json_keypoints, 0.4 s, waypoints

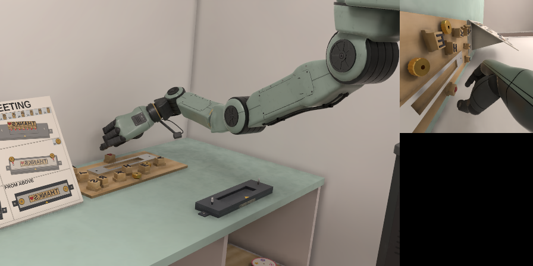R 892 -44 67, 76 10 -64, -12 99 0, 27, tips 20 25 149, 20 88 150, 8 53 90, -13 48 80. Base. Camera -388 1104 585, 60 -75 -26, -76 -64 8
{"arm": {"points": [800.4, -56.2, 144.2, 894.6, -67.5, 67.2, 888.8, -21.2, 67.4], "thumb": [19.5, 24.5, 148.7], "index": [19.6, 87.8, 149.9], "middle": [7.9, 52.7, 89.6], "ring": [-13.2, 48.3, 79.9]}, "base": [0.0, 0.0, 0.000]}

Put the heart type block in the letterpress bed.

{"arm": {"points": [801.1, -56.5, 136.7, 895.2, -67.7, 59.4, 889.3, -21.5, 59.6], "thumb": [19.6, 24.7, 148.7], "index": [20.1, 87.5, 150.1], "middle": [7.8, 52.7, 90.4], "ring": [-13.2, 48.3, 80.0]}, "base": [0.2, 0.0, 0.000]}
